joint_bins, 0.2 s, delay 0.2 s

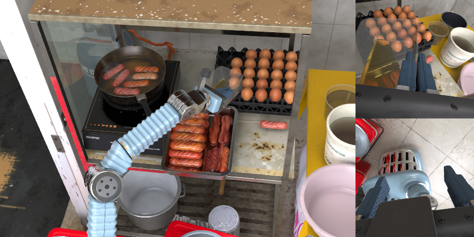R joints -64 15 -55 66 -8 109 7, 424 -202 276, 0 0 -100, 0 -100 0, 94. L joints 34 25 42 60 -48 39 -167, 715 434 268, 87 14 -47, 16 -99 1, 7. Torso joints 240. Camera -12 -466 1518, 33 56 -76, 81 -58 -7

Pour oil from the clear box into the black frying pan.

128 128 128 128 128 128 128 255 145 123 130 125 139 120 121 0 128
